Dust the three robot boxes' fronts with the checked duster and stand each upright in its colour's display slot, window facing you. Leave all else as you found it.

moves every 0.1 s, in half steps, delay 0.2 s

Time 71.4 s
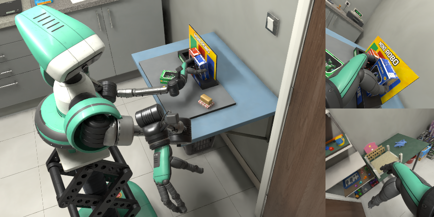C544 R502695371571567477455518413096t515488623i521606624m504606625r487607622l472604602e494728452 L525766599591514538536512408066t516494624i521413626m504413626r487413621l473416609e407768561

L506506506491500507500
L506506506493500508500
L504506506494500506500
L503506508492500505500
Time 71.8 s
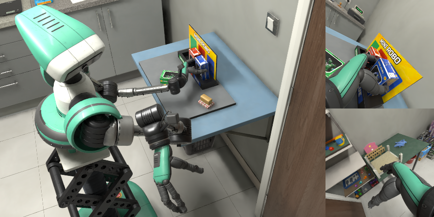C544 R502695371571567477455518413096t515488623i521606624m504606625r487607622l472604602e494728452 L526767601591521537536509407066t516494624i521413626m504413626r487413621l473416609e409768560

L504506506492500505500
L504506506494500506500
L504508504496500504500
L504508504496500504500
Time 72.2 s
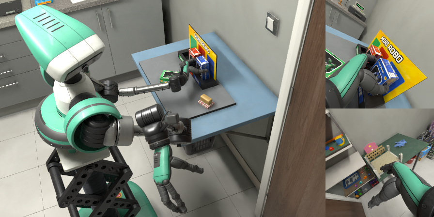C544 R502695371571567477455518413096t515488623i521606624m504606625r487607622l472604602e494728452 L527769602590526536536505407066t516494624i521413626m504413626r487413621l473416609e410767560

L502510502
L500510502
L500512502t499494500
hold
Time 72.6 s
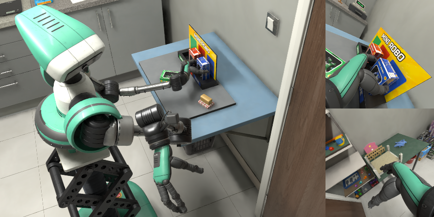C544 R502695371571567477455518413096t515488623i521606624m504606625r487607622l472604602e494728452 L528771603589530535535503407066t516494624i521413626m504413626r487413621l473416609e411767560

L500502500
hold
hold
L498502500t499495500
L498504500t500498500i500501500m500501500
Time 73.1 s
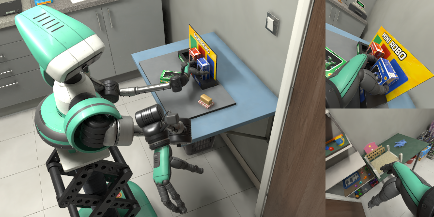C544 R502696371571567477455518413096t515488623i521606624m504606625r487607622l472604602e494728452 L528773603589530535535504407067t516494624i521413626m504413626r487413621l473416609e411767559

Lt500501500i500499500m500499500r500499500
Ll500498500
L492494497t499502500i500498500m500498500r500497500l500497500
L482484495t499502500i500497500m500497500r500497500l500497500
L463468487502498502500t500505500i500494500m500494500r500494500l501498500
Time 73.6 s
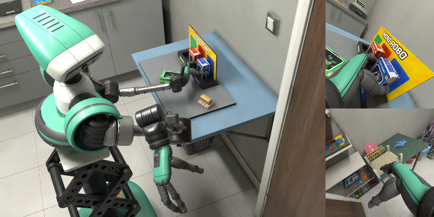C544 R502696371571567477455518413096t515488623i521606624m504606625r487607622l472604602e494728452 L527773603589530535535504407069t516496624i521412626m504412626r487413621l473415609e410767559

L449456481503496508500t500510500i500490500m500490500r500489500l500491497e469514510
L455444479510488525500m500491500l500490497e496492526
L471440484515480541500t499505500e533466540
L489448491514476553500l500495498e561446540
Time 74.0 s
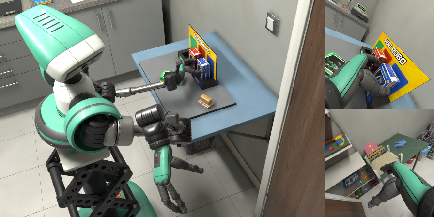C544 R502696371571567477455518413096t515488623i521606624m504606625r487607622l472604602e494728452 L519767600587533537537507408086t516504624i521403626m504404626r487403622l473408608e405770560

L498464498508478559500l500497499e569446521
L498476504502484562500e562452504
L492488505494492564500e548462499
L483500509488502561500e530470504
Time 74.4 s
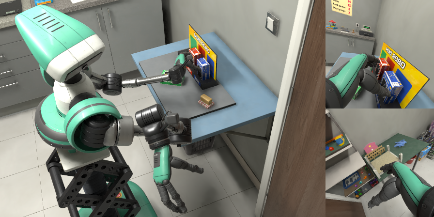C544 R502696371571567477455518413096t515488623i521606624m504606625r487607622l472604602e494728452 L516758599562558552544529415091t515506624i521400626m504400626r487400622l473401605e415761567

L479510513482508559500e517476509
L475518514478514559500e507482517
L471524516476520557500
L467528518476524555500
